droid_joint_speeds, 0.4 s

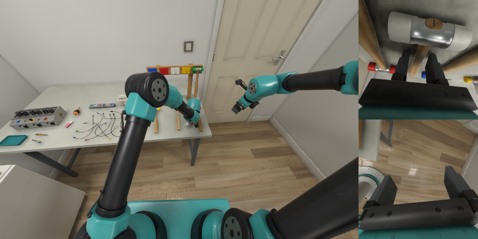R joints 14 12 111 147 -30 -27, 550 -365 240, 43 -9 -90, 48 -82 31, 94. L joints -28 59 102 -78 32 -76, 676 -91 23, 41 6 -91, -14 99 1, 34. Camera 49 -2 680, 67 -2 -74, -2 -100 0

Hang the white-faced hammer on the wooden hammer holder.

[0.00, 0.00, 0.00, 0.00, 0.00, 0.00, 0.00, 0.00, 0.00, 0.01, 0.00, 0.00, 0.00, 0.98]
